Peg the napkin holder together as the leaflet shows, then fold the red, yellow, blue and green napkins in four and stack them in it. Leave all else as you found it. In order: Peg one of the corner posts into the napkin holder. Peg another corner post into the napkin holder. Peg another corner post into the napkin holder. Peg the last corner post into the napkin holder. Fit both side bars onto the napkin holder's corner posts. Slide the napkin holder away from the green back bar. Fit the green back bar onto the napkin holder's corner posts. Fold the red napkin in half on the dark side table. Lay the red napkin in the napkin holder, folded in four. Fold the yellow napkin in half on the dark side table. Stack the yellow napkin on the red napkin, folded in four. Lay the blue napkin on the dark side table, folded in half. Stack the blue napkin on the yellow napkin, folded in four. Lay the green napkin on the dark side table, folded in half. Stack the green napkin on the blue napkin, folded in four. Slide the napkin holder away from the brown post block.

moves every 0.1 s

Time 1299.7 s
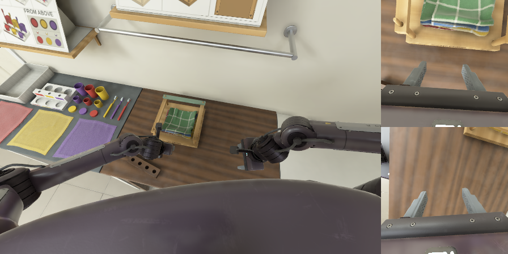C561 R550658299485597520495479598069e626555267 L469682322509591541598500479070e394598257 E492560

L484477492500502500500
L479478493499504500500
L475478494498505500500
L474479494498506500500
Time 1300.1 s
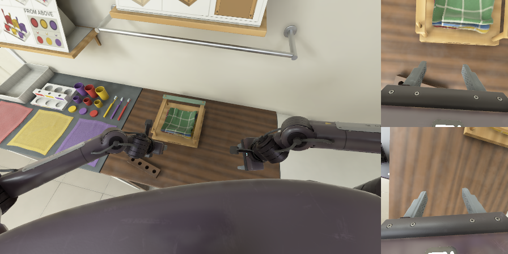C561 R550658299485597520495479598069e626556267 L462672319510591540597500475070e386591252 E492560

L475480494499506501500
L476480494499505501500
L476479494498505500500e485478492
L476480494498505500500
